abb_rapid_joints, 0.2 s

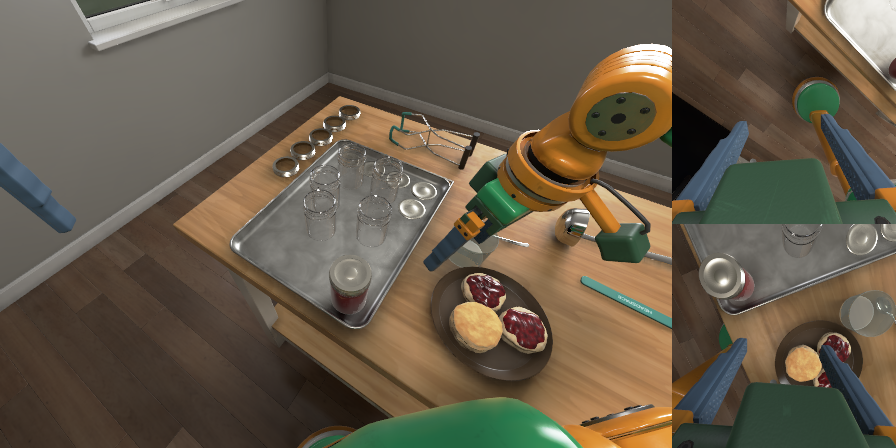R joints -6 125 21 126 124 -69 22, 306 -218 1127, 16 9 -98, 33 -94 -3, 80. L joints 154 39 -135 75 -48 106 -158, 347 252 1241, 0 0 -100, 0 -100 0, 80. Torso joints 887. Camera 127 -15 1450, 61 -12 -78, -19 -98 0
T_ROB_R: MoveAbsJ [-5.6,125.2,20.6,125.9,123.8,-69.3,22.4], vmax, fine, tool0;
T_ROB_R: g_MoveTo 80.0;
T_ROB_L: MoveAbsJ [154.0,39.3,-134.6,74.7,-47.9,106.1,-157.8], vmax, fine, tool0;
T_ROB_L: g_MoveTo 80.0;
Set_torso [887.4];

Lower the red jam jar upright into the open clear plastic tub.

T_ROB_R: MoveAbsJ [-12.8,128.2,26.0,132.2,120.1,-56.8,24.1], vmax, fine, tool0;
T_ROB_L: MoveAbsJ [154.0,39.4,-134.6,74.7,-47.9,106.1,-157.8], vmax, fine, tool0;
